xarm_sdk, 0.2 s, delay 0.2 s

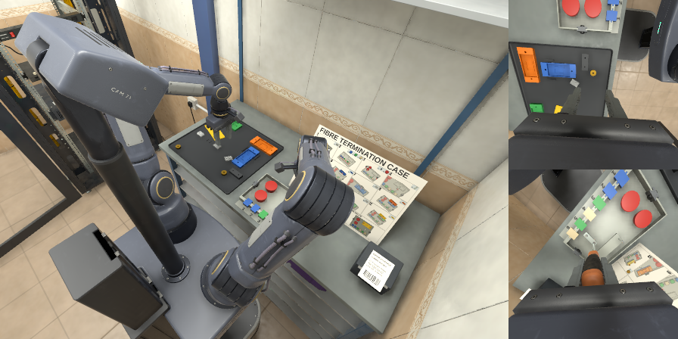R 413 -141 188, 1 -1 -100, 62 78 0, 29. L 382 221 233, -1 0 -100, -100 0 1, 46. Base. Camera -74 -364 902, 48 44 -76, 69 -72 2
right.set_servo_cartesian([412.8, -140.7, 187.5, -179.9, 0.5, 141.4])
right.set_gripper_position(223)
left.set_servo_cartesian([382.1, 220.7, 233.0, 179.5, 0.2, -89.9])
left.set_gripper_position(358)
base.move(0.0, 0.0, 0.0)

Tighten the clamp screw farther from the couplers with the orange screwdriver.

right.set_servo_cartesian([411.9, -138.7, 184.8, -179.9, 0.4, 99.9])
right.set_gripper_position(0)
left.set_servo_cartesian([382.5, 220.6, 233.2, 179.5, 0.2, -89.9])
